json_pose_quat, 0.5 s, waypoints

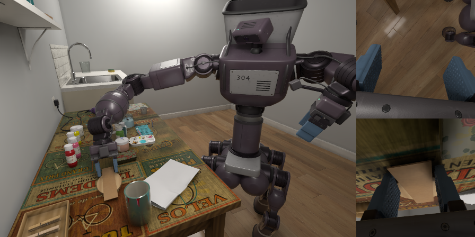R 698 -462 20, 29 30 -91, -70 71 1, 48. L 548 165 223, -9 -41 -91, -97 23 0, 84. Camera 1144 13 450, -86 -36 -35, -38 93 -2
{"right": {"position": [0.698, -0.462, 0.020], "rotation": [0.198, -0.371, 0.903, 0.085], "gripper": 0.048}, "left": {"position": [0.548, 0.165, 0.223], "rotation": [0.169, 0.607, -0.764, 0.136], "gripper": 0.084}}

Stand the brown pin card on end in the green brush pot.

{"right": {"position": [0.698, -0.462, 0.045], "rotation": [0.199, -0.377, 0.901, 0.083], "gripper": 0.039}, "left": {"rotation": [0.168, 0.607, -0.765, 0.133]}}
